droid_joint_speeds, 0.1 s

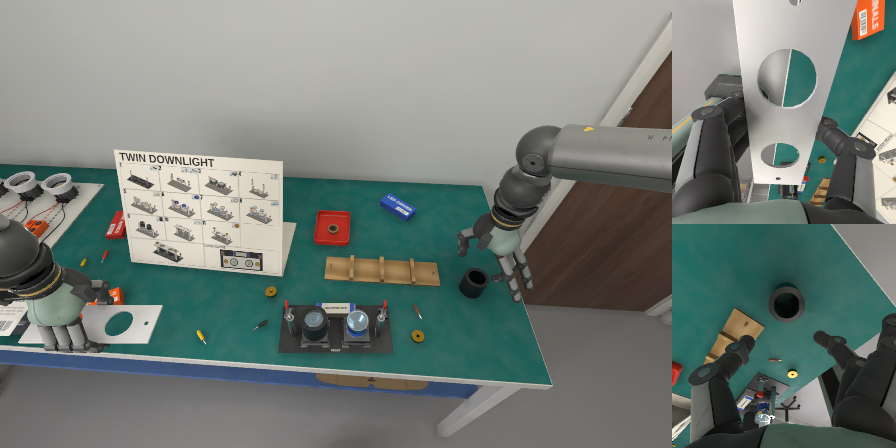R joints 102 45 -125 91 -64 8 -83, 552 -326 924, 0 0 -100, -79 -62 0, 69, tips 0 -44 145, 23 102 129, 0 42 147, -23 102 129. L joints 117 81 -129 118 -78 -2 -55, 388 437 962, -1 0 -100, 100 0 -1, 48, tips 0 37 144, 23 -28 146, 0 -28 146, -23 -29 146. Torso joints 802. Base. Head 0 48. Camera 133 1 1527, 67 0 -74, 0 -100 0

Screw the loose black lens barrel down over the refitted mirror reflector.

[-0.18, 0.02, -0.05, -0.17, 0.22, -0.10, -0.19, 0.44, 0.000, 0.000, 0.000, 0.000, 0.000, 0.000, 0.000, 0.000, 0.000, 0.000, 0.000, 0.000, 0.00, 0.01, 0.00, 0.01, 0.00, 0.00, 0.00, 0.74, 0.000, 0.000, 0.000, 0.000, 0.000, 0.000, 0.000, 0.000, 0.000, 0.000, 0.000, 0.000, 0.000, 0.000, 0.000, 0.00, 0.00, 0.00]
